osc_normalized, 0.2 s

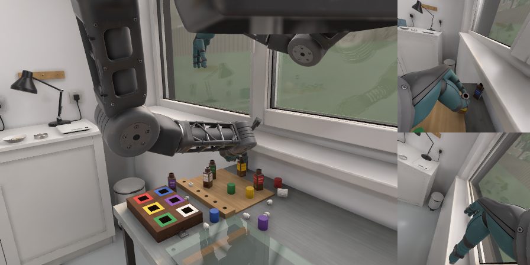R 672 -45 421, 0 0 -100, 100 1 0, 96, tips 15 -12 123, 21 106 124, 4 106 125, -13 107 122. L 477 -132 90, 33 -59 -73, -87 -49 0, 4, tips 15 -32 124, 16 -58 125, 6 -44 70, -10 -40 61. Camera -325 234 432, 93 -25 -27, -26 -96 -3

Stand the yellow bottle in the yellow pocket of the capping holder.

[0.000, 0.000, 0.000, 0.000, 0.000, 0.000, -1.00, 0.000, 0.000, 0.000, 0.000, 0.000, 0.000, 0.000, 0.000, 0.000, 0.000, 0.000, 0.000, -0.148, 0.264, 0.117, 0.002, 0.001, 0.035, 1.00, 0.000, 0.000, 0.000, 0.000, 0.000, 0.000, 0.000, -0.001, -0.015, 0.000, 0.000, -0.011]
